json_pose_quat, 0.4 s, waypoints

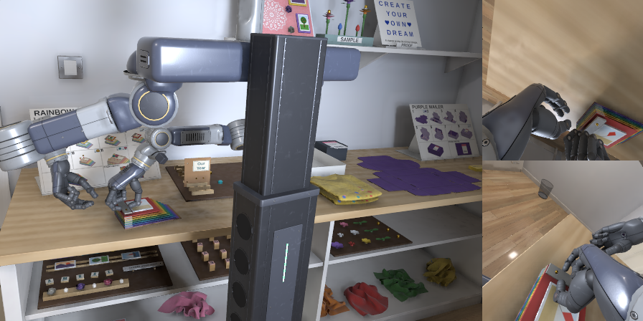R 298 220 44, -6 -1 -100, 2 100 -1, 9, tips 17 30 106, 18 63 107, 6 45 65, -10 42 58, -22 41 52. L 357 301 72, -53 -72 -45, -3 -51 86, 10, tips 15 -34 125, 23 -59 125, 6 -59 125, -10 -40 66, -22 -40 59. Base. Camera -763 532 556, 79 -53 -30, -54 -84 6
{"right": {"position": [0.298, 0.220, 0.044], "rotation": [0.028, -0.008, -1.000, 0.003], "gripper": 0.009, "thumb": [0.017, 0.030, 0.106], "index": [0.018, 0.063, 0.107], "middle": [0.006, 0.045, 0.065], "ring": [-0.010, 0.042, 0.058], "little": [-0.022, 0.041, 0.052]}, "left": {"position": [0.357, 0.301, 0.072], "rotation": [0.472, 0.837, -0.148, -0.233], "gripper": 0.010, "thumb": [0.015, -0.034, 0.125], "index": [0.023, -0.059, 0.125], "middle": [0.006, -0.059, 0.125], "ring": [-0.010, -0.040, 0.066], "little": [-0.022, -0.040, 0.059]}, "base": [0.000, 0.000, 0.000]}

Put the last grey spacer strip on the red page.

{"right": {"position": [0.298, 0.221, 0.042], "rotation": [0.026, -0.008, -1.000, 0.000], "gripper": 0.000, "thumb": [0.017, 0.032, 0.105], "index": [0.019, 0.058, 0.105], "ring": [-0.011, 0.042, 0.058], "little": [-0.021, 0.041, 0.052]}, "left": {"thumb": [0.015, -0.034, 0.124], "ring": [-0.010, -0.040, 0.065]}}
